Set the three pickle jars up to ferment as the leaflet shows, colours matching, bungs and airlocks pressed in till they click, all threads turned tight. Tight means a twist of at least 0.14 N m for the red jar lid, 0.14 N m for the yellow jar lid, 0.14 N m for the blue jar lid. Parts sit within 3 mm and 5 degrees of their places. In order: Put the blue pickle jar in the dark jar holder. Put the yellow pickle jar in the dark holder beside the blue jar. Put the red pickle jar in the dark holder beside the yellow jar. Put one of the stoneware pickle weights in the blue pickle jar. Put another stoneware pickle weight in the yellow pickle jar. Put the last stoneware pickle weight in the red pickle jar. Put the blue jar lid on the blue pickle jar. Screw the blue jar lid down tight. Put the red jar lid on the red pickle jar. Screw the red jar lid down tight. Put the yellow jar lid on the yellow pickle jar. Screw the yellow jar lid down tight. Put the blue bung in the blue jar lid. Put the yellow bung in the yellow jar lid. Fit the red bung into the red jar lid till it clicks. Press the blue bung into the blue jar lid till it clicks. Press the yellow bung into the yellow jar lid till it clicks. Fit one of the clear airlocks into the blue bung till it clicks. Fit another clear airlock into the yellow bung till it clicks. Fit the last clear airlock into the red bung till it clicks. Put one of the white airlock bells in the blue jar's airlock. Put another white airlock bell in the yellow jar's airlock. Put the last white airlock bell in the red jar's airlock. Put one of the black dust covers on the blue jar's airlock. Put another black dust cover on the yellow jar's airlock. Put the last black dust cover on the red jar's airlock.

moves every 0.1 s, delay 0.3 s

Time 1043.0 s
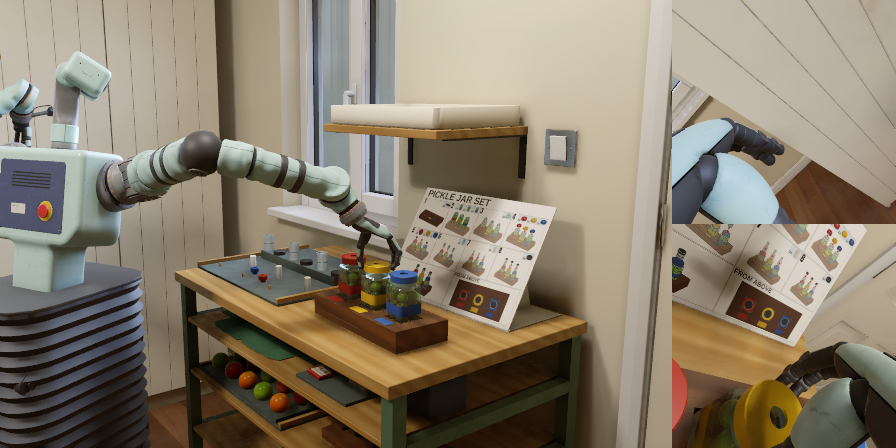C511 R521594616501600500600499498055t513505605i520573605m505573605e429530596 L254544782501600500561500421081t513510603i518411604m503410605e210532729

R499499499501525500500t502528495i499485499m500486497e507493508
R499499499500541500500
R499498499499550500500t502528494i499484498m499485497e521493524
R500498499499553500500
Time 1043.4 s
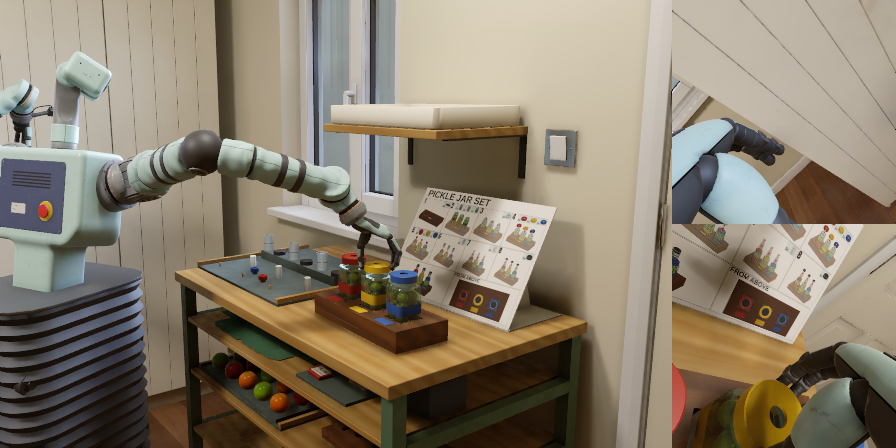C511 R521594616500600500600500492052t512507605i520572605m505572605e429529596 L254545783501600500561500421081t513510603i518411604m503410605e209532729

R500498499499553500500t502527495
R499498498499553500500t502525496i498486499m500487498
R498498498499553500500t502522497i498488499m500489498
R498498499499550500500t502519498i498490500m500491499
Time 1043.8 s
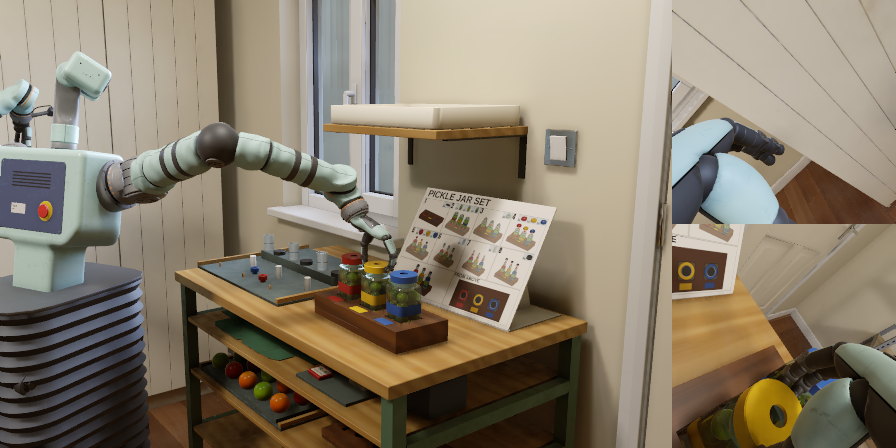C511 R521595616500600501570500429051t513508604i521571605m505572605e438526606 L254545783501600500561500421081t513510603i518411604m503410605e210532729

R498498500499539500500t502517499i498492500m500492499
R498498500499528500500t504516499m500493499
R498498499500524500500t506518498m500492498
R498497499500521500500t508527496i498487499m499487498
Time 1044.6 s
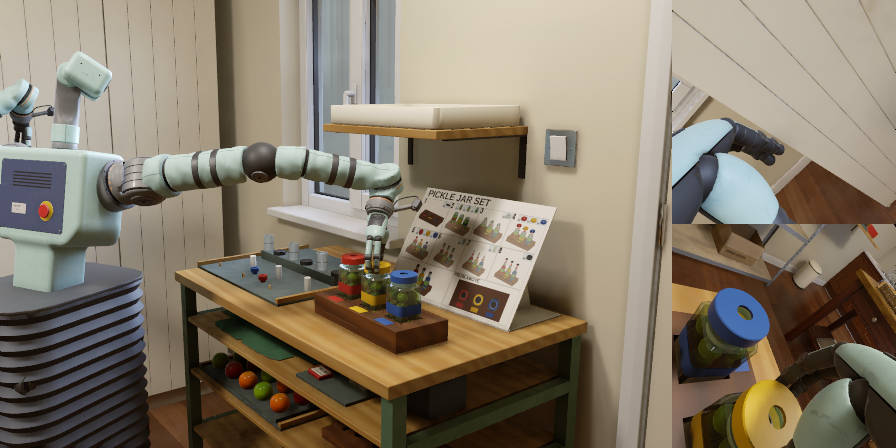C511 R520595615500600501461501408051t506507604i521570606m506571605e456540634 L254545782501600500561500421081t513510603i518411604m503410605e209532729

Rt517528495i496487498m498487497
Rt518525496i496489499m498488498
Rt518522497i496490499m498490498
R497497499t517520498i497491499
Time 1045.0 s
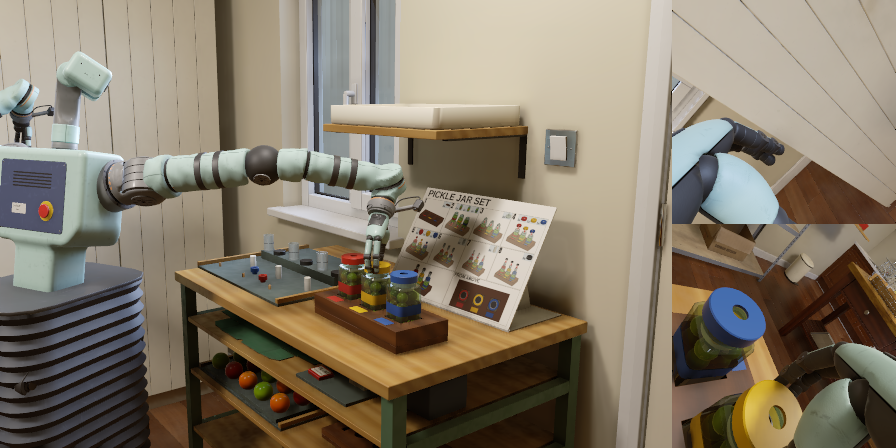C511 R521595616500600500460500409050t505508604i522570605m506571605e456540635 L254544782501600500561500421081t513510603i518411604m503410605e209532729

Rt516518498m498491498
hold
R498498498i496491499m499492499
Rt513518498i497491499
Rt507509500i498496500m500497500
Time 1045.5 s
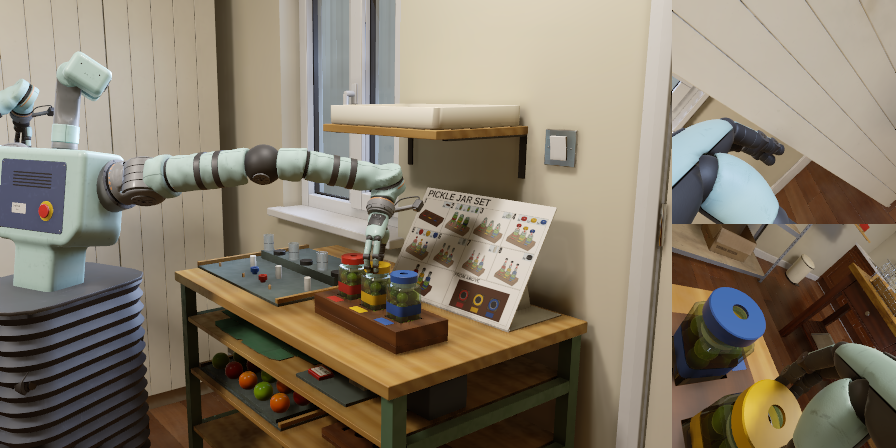C511 R520595616500600500460500408051t507507604i521570605m505571605e456540634 L254545783501600500561500421081t513510603i518411604m503410605e209532729

Rt500501500i501500500m500501500
Rt500499500i500501500
Rt501499500i500502500m500502500
Rt502499500i500503500m500503500
Rt502498500i500504500m500504500
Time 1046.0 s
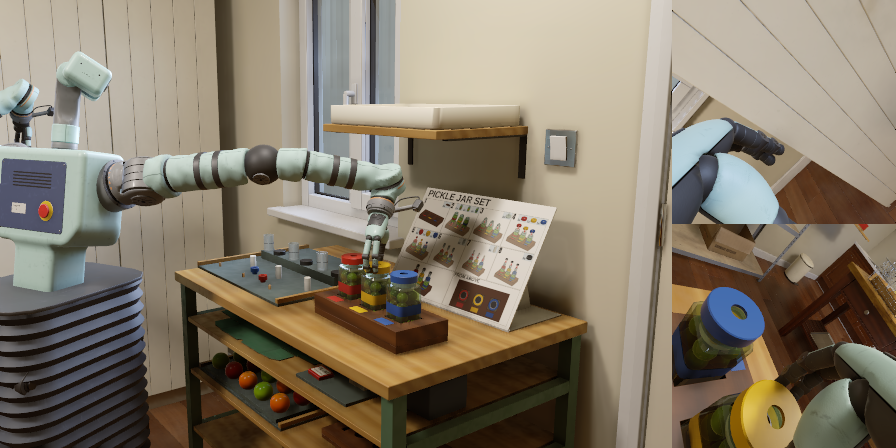C511 R520595615500600500459500409053t505505604i521571605m504571605e456540634 L254545783501600500561499421081t513510603i518411604m503410605e209532729

Rt505495501i500505500m501505500
Rt507495501i499504500
R499498500t506498501
Ri499499500m501499500
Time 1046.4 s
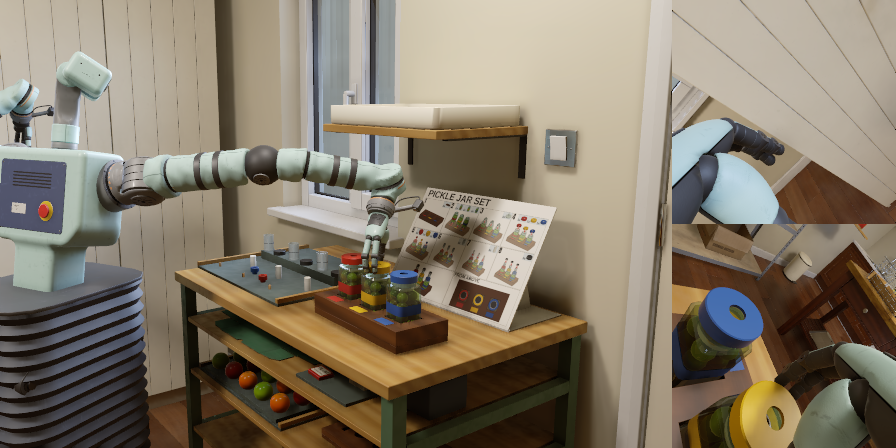C511 R520595615500600500458500409059t506503604i521575605m504575605e456540635 L254545783501600500561499421081t513510603i518411604m503410605e209532729

R499493500t501507500i499493500m500493500
R498486500t500511500i500488500m500488500
R495479504t500511500i500489500m500489500
R490475510500498499500t500510500i500495500m500495500
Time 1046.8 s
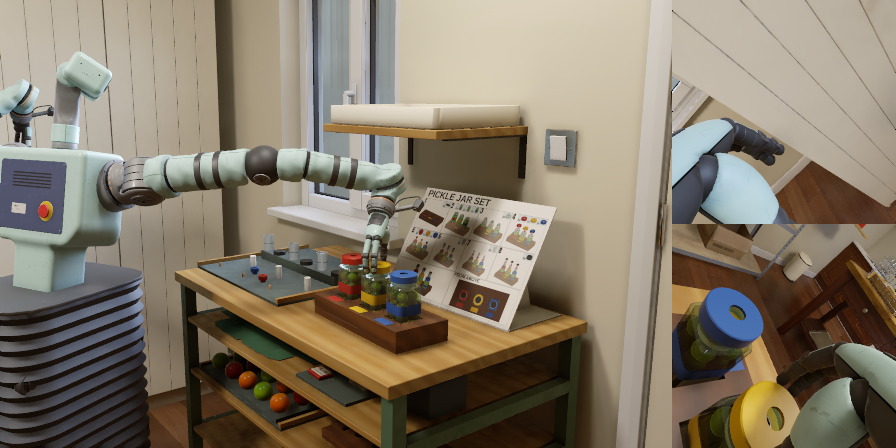C511 R520594615500600500458500409064t513500605i520577605m505576605e456540635 L254545782501600500561500421081t513510603i518411604m503410605e209532729

R482478520500496500500t500503500i500497500m500497500
R474486531501495500500t500503500
R468495541501493500500i500497500m500498500
R463502547500491501500t500511498i499493499m500494499
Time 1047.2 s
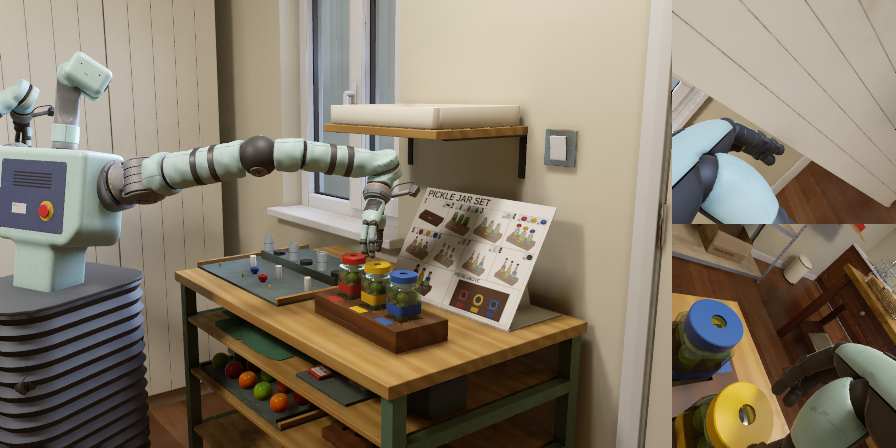C511 R518586619501600500460500408041t513512605i520566605m505565605e454535631 L254545783500600500561500421081t513510603i518411604m503410605e209532729

R462507548500490501500t500503500i500498500m500499500
R462510548501489501500t500499500i500502500m500502500
R462511548501488502500
R461511548500487502500m500502500
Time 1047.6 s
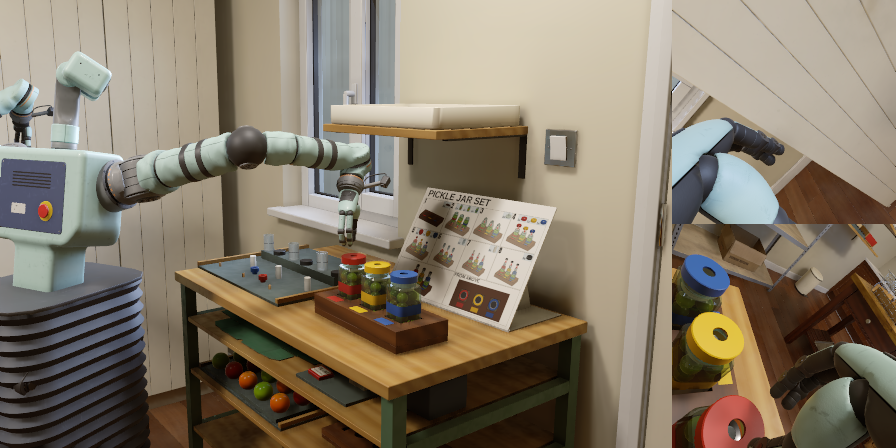C511 R503585638502600499472500404031t513518604i520561605m505561605e449529621 L254545782500600500561500421081t513510603i518411604m503410605e209532729

R461511548500483501500
R462511548501477501500e507500519
R464511545501471502500e506496521
R467509541500467501500e506497522
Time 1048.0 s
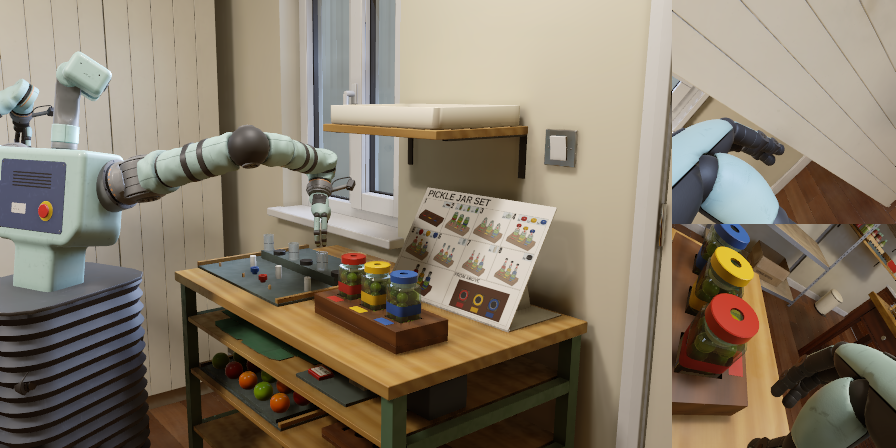C511 R487590659501600499492499400037t513515604i520564605m505564605e449529623 L254545783500600500561500421081t513510603i518411604m503410605e209532729

R470508537500466501500
R473508534500466502500
R474507532501466501500
R475507531501465501500
